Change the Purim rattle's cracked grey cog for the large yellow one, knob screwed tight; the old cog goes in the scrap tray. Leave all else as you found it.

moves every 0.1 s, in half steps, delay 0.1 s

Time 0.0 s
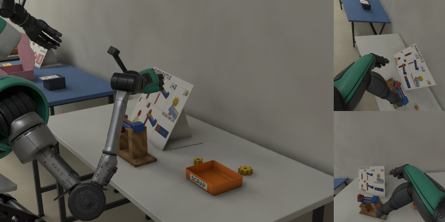C517 R478587596469550581585476547096t515488623i521606624m504606625r487607622l472604602e448639502 L396558673585553504527464411096t515512623i521394624m504394625r487393622l472396602e280544642

hold
B502503495
B507509482
B515517464
B523525448
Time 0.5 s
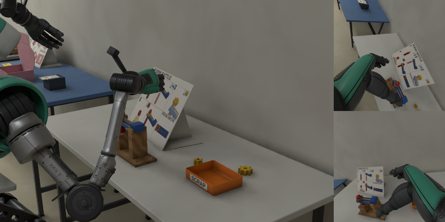C517 R479586592473550582587476543096t515488623i521606624m504606625r487607622l472604602e445639502 L402557674585553500522465409096t515512623i521394624m504394625r487393622l472396602e284544650

B528531436
B531533429
R501500502 B531533429
B528531435
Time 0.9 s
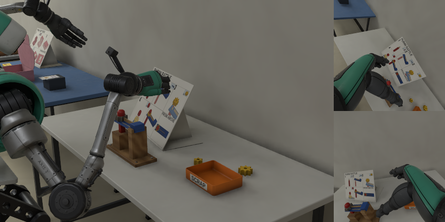C517 R485586587489550586593476526096t515488623i521606624m504606625r487607622l472604602e434639503 L424558682583553484505464407096t515512623i521394624m504394625r487393622l472396602e304544678

B523526446
B516518461
B509510480
hold
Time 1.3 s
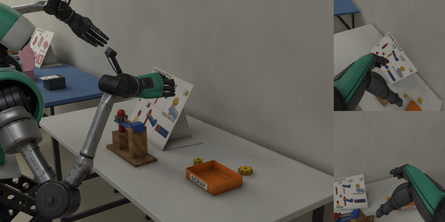C517 R488587583498551586596476515096t515488623i521606624m504606625r487607622l472604602e428639505 L439559684581553474494464407096t515512623i521394624m504394625r487393622l472396602e318544694

hold
hold
hold
hold
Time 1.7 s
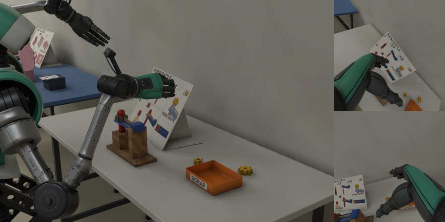C517 R488587582499550586596476515096t515488623i521606624m504606625r487607622l472604602e428639505 L438558683581553475494464407096t515512623i521394624m504394625r487393622l472396602e318544694

hold
hold
hold
hold
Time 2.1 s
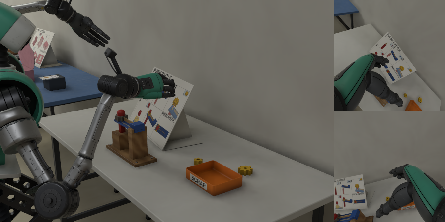C517 R488587582499550586596476515096t515488623i521606624m504606625r487607622l472604602e428639505 L438558683581553475494464407096t515512623i521394624m504394625r487393622l472396602e318544694

Li501500500r500505501
Lm501500500r500528499l501515506
Li502500500m502500500r501560478l505546502
Lr502559452l507564478
